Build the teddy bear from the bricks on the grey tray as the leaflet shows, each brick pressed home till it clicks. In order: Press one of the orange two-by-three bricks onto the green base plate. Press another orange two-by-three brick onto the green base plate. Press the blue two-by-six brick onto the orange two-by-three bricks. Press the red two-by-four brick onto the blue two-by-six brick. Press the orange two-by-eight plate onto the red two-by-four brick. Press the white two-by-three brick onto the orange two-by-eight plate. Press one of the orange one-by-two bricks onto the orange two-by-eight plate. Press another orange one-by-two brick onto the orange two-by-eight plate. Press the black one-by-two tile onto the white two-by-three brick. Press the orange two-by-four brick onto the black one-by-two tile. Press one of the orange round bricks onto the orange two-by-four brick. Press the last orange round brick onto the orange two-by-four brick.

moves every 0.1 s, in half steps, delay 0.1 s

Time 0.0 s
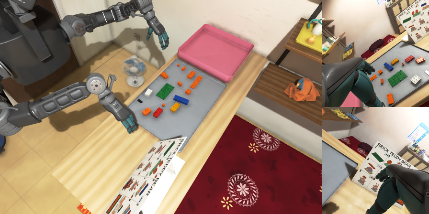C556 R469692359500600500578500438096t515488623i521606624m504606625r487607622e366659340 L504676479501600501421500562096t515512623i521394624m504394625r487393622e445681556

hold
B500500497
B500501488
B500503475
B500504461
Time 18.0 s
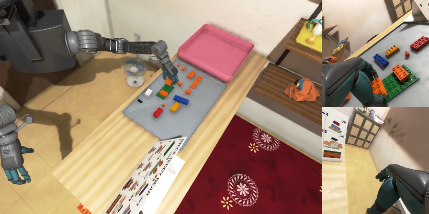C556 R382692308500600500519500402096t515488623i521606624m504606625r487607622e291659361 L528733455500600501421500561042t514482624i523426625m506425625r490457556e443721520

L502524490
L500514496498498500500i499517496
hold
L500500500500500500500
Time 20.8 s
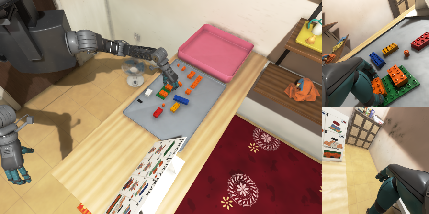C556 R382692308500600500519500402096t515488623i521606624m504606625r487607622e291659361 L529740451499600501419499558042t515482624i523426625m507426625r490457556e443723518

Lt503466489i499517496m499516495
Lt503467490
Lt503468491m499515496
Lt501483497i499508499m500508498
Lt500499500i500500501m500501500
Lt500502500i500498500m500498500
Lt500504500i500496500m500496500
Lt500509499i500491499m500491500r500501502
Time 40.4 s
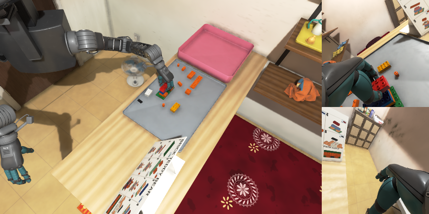C556 R381692308500600500519500402096t515488623i521606624m504606625r487607622e291659361 L520724440500600500420500560026t515474624i523434625m506433625r490456555e452716519

L509524536
L504522518
L502512506
hold
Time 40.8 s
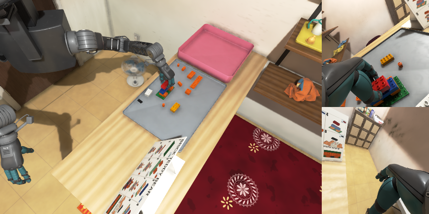C556 R381692308500600500519500402096t515488623i521606624m504606625r487607622e291659361 L522728446500600500420500560026t515474624i523434625m506433625r490456555e446717522

hold
L500500500
hold
L500504500498500498500
L502508498
L500510498498498498500
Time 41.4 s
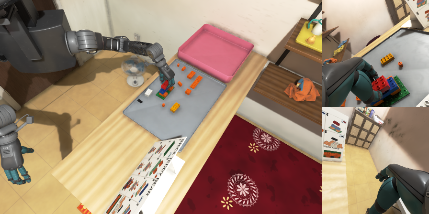C556 R382692308500600500519500402096t515488623i521606624m504606625r487607622e291659361 L522729446501600500420501560026t515474624i523434625m506433625r490456555e446718522

L500508500
L500508500
L500508502
hold
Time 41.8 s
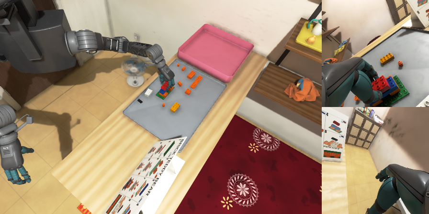C556 R382692308500600500519500402096t515488623i521606624m504606625r487607622e291659361 L522731446502600499419502559026t515474624i523434625m506433625r490456555e444719522

hold
hold
L498510500
L496518502502500502500
L494524504
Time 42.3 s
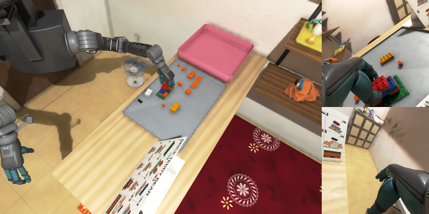C556 R382692308500600500519500402096t515488623i521606624m504606625r487607622e291659361 L522731446502600499419502559026t515474624i523434625m506433625r490456555e444719522

L492528504502500504500t504467487i498518494m500516494
L490534506t504465486i498519494m499517493
L488538506502500506500t505463484i498520493m499518493
L486534506t505462484i497520493
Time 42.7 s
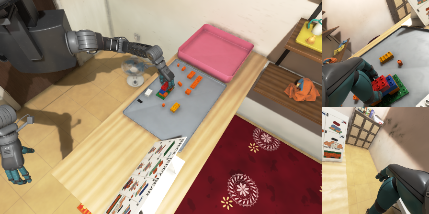C556 R382692308500600500519500402096t515488623i521606624m504606625r487607622e291659361 L522733446502600499419502559025t515474624i524434625m506434624r490456555e443719522

L488532506
L490522506
L492514504502500502500
L494506502500500500500
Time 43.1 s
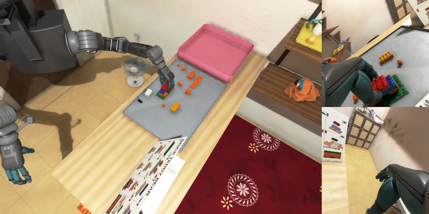C556 R382692308500600500519500402096t515488623i521606624m504606625r487607622e291659361 L522733446501600499420501559025t515474624i523434625m506434624r490456555e443719522

L496500502
L498500500500500500500t505463484
L500500500t504464485i498519493m500517493
Lt504465486i498519494
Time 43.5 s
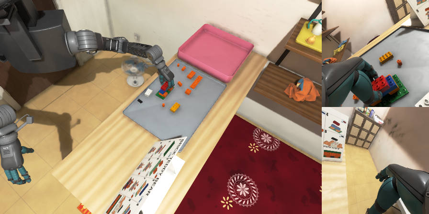C556 R381692308500600500519500402096t515488623i521606624m504606625r487607622e291659361 L522733446502600499420502559026t515474624i523434625m506434625r490456555e443719522

L500500500
Lt504466487i497518495m499516494
Lt502482495i498509497m499508497
Lt500499500i500500499m500501500
Lt500502500i500498500m500498500
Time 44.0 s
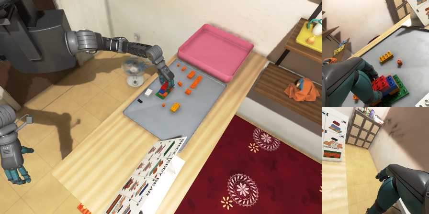C556 R382692308500600500519500402096t515488623i521606624m504606625r487607622e291659361 L522732446502600499420502559026t515475624i524434626m507434625r490456555e443719522

Lt500504500i500496500m500496500
Lt500508500i500491500m500491500r500501502
Lm500491500r500501505
Lt500504500i500496500m500496500r500501505
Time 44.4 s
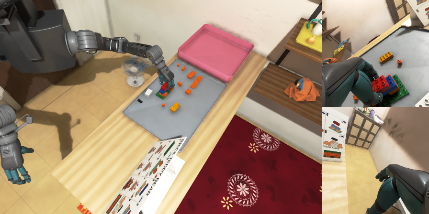C556 R381692308500600500519500402096t515488623i521606624m504606625r487607622e291659361 L522733446502600499420502559036t515479624i524429625m507429625r490457556e443719522

Lt501500500r500501505
Lr500501505
Lt500499500r500501504
Lt500499500r500501503
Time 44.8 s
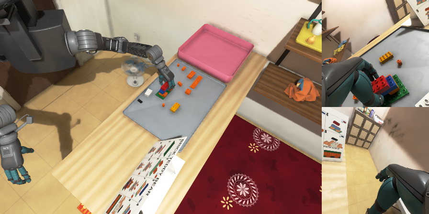C556 R382692308500600500519500402096t515488623i521606624m504606625r487607622e291659361 L522733446502600499420502559043t515483624i524425625m507424625r490458562e443719522

Lr500501502
L500492500
L500478500
L500464500
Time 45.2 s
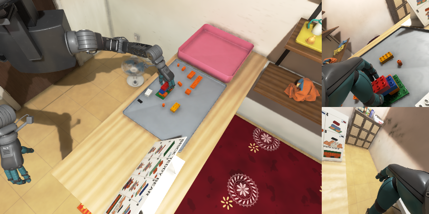C556 R381692308500600500519500402096t515488623i521606624m504606625r487607622e291659361 L522732447501600499420502559043t515482624i524425625m507425625r490460566e443719522

L502460500
L500468500
L500484500
hold
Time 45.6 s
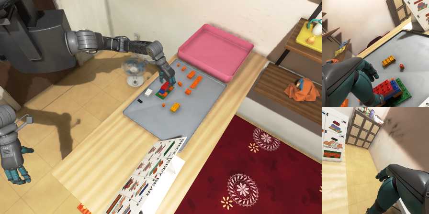C556 R382692308500600500519500402096t515488623i521606624m504606625r487607622e291659361 L522725447502600499420502559042t515482624i524425625m507425625r490460566e446718521

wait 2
Lt500501500i499498500m499501500
Lt500507501i498491502m499509497
L500500500t500518501i496480501m498525479
Lt500525499i495475499m500530459
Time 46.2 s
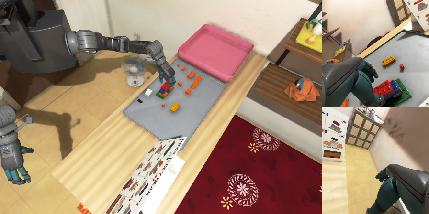C556 R381692308500600500519500402096t515488623i521606624m504606625r487607622e291659361 L522725446502600499420502559047t515486625i523419627m506430623r490460566e447717521

Lt500523498i494479497m501521459
Li495489497m501507476
Lm500502491
Lm500500495
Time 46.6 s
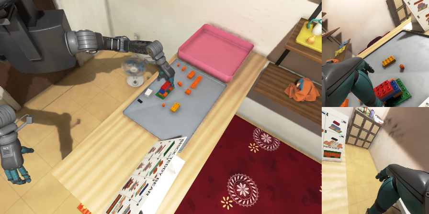C556 R382692308500600500519500402096t515488623i521606624m504606625r487607622e291659361 L522725447502600499420502559070t515511623i516395624m506457580r490460566e447717521

Lm500499495
L508500502t500485501i499511501
L520500508t500484500
L534502511t500486498i500513500
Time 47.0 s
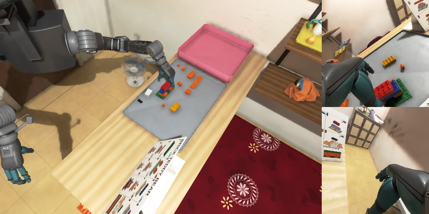C556 R381692308500600500519500402096t515488623i521606624m504606625r487607622e291659361 L523725447501600499420502559061t515504624i515401625m506456574r490460566e447717521

L546502517t500491493i500513490e518488498
L557504521t501489485i501514484
L569504526t501490485i501511484
L575504526500498500500t500493492i500503496
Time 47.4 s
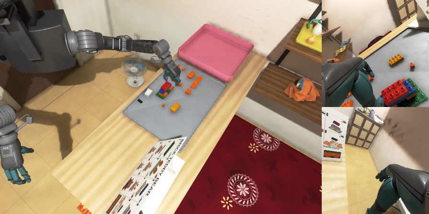C556 R382692308500600500519500402096t515488623i521606624m504606625r487607622e291659361 L532725450501600499420501560034t516487614i515420613m506456574r490460566e450715520

L577504528t499493498i500506499m500500499r500500499
L577506528t500498498i501502498m501500500r500500501
L577508528t500496499i501504498m500500499r500500499
L577508528502500500500t502485494i503514493m500500497r500500497
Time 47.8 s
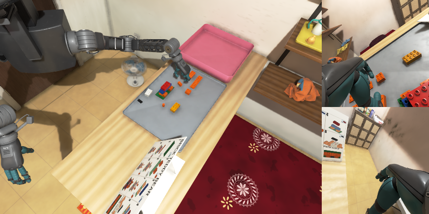C556 R382692308500600500519500402096t515488623i521606624m504606625r487607622e291659361 L548726456501600499419501559026t516481608i516426608m506456574r490460566e457713517

L577510526t501501499i500499499m500500501r500501500
L577512526t500504500r500500501e540474479
L575518526m500500502r500500502e538474479
L567522526i499497501
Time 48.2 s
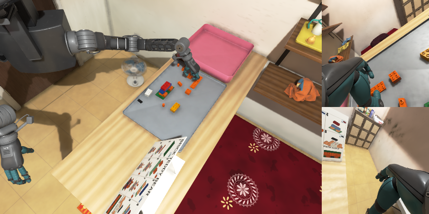C556 R382692308500600500519500402096t515488623i521606624m504606625r487607622e291659361 L563728461500600500419500559024t516479606i517426607m506456574r490460566e465708513

L555528521500498500500
L538534513t500501500
L522538507
L510536504
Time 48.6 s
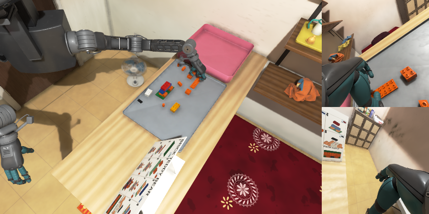C556 R382692308500600500519500402096t515488623i521606624m504606625r487607622e291659361 L574734465500600500419500558026t516481607i516425607m506456574r490460566e471705508

L502532502
L500522500
hold
L500502500
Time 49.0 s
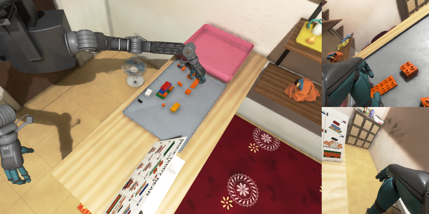C556 R381692308500600500519500402096t515488623i521606624m504606625r487607622e291659361 L574740465500600500419500558026t516482607i516425608m506456574r490460566e471706507

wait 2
L500510500
L502520498502500498500
L500532500
L500534500
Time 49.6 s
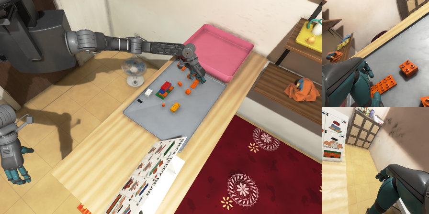C556 R382692308500600500519500402096t515488623i521606624m504606625r487607622e291659361 L575742465500600500419500558026t516482607i516425608m506456574r490460566e471707507

L500534500
L500528500
L500518500
hold
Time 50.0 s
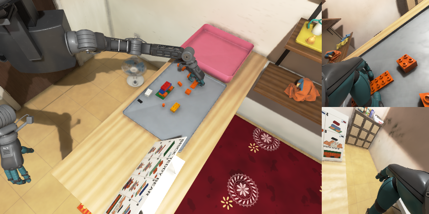C556 R382692308500600500519500402096t515488623i521606624m504606625r487607622e291659361 L575748465501600501419500558026t516482607i516425608m506456574r490460566e470709506

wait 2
Lt501495500i501504501
hold
Li501505501
Lt500498500i500505500
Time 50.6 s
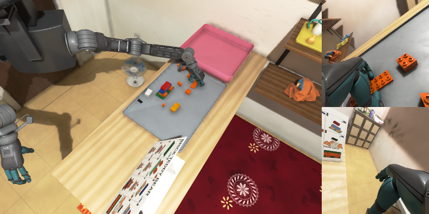C556 R382692308500600500519500402096t515488623i521606624m504606625r487607622e291659361 L575748465501600500419501558022t517478607i517427608m506456574r490460566e470709506

Li500505500
Lt499504500i500505500
Li501505500
Li501505500
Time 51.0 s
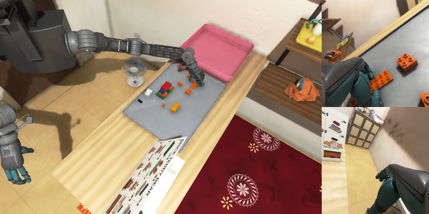C556 R382692308500600500519500402096t515488623i521606624m504606625r487607622e291659361 L575748465501600500419501558019t517477607i517431607m506456574r490460566e470709506

Li501505500
Li500504500
Li499500500
Lt500497499i500501499m500500499r500500499
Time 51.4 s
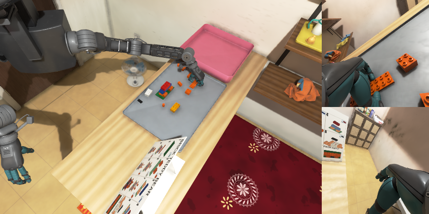C556 R382692308500600500519500402096t515488623i521606624m504606625r487607622e291659361 L575748465501600500419501558020t516481606i518436607m506456574r490460566e470709506

Lt501496499i501502499m500500497r500500497
hold
L498502500t500497500i500504500m500500497r500500497
Li500504499m500500497r500500497
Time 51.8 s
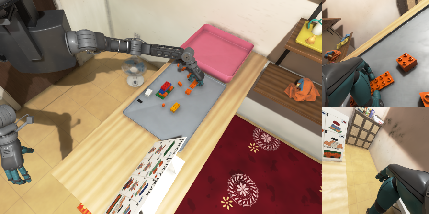C556 R382692308500600500519500402096t515488623i521606624m504606625r487607622e291659361 L575749465501600501419501558018t517478606i518436607m506456571r490460563e470709506

Lm500500497
Lm500500497r500500497
hold
Lm500500497r500499498
L500498500
